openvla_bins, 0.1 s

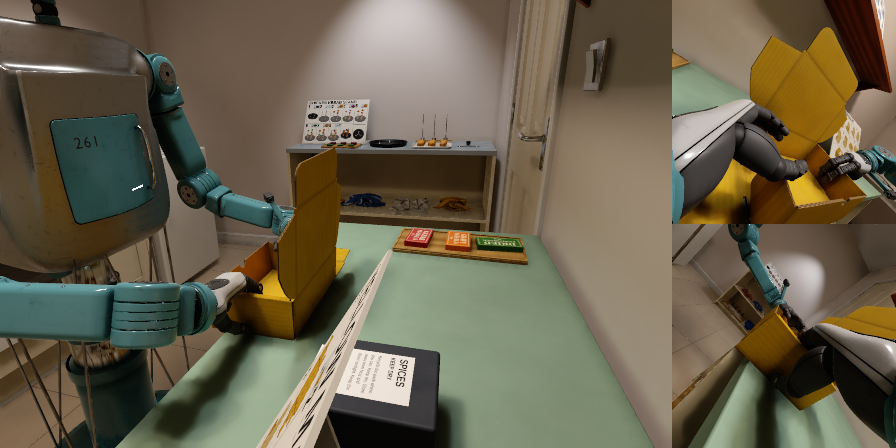R -143 160 632, 30 69 65, 22 -72 66, 14, tips 15 38 122, 21 69 125, 4 66 124. L -88 51 791, -27 41 -87, -94 7 33, 49, tips 21 -17 124, 21 -81 125, 6 -81 125. Base. Camera 1162, -3 -95 -32

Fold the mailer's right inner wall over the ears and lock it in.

128 128 128 128 128 128 0 128 127 128 128 128 128 128 128 128 128 128 128 128 128 128 141 128 128 128 128 128 128 128 128 128 128 128 128
